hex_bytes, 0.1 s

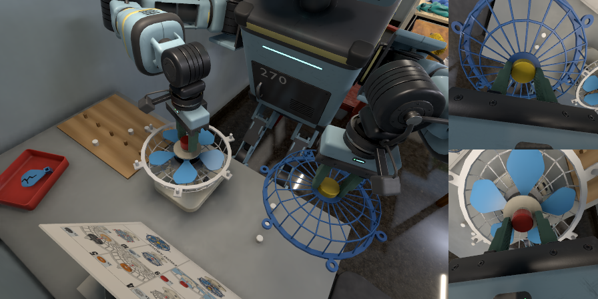R -50 450 417, -1 100 0, -60 0 80, 41. L 238 372 252, -1 100 1, -94 -1 34, 38. Base. Camera 644, 7 75 66, 100 -10 0

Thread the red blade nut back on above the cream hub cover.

8008008007FE8037BFA1A800800800800800800FFF800800800
